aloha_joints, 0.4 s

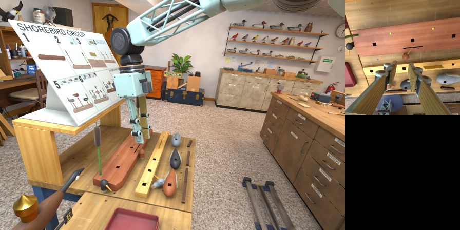R joints 20 69 46 -1 77 -7, 968 -351 924, -19 5 -98, -23 -97 -1, 34. Torso joints 186. Camera 780 215 1254, 12 -92 -37, -98 -17 9
[0.352, 1.200, 0.797, -0.016, 1.345, -0.118, 0.19, 0.186]

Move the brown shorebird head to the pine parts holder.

[0.355, 1.217, 0.796, -0.029, 1.337, -0.129, 0.19, 0.186]
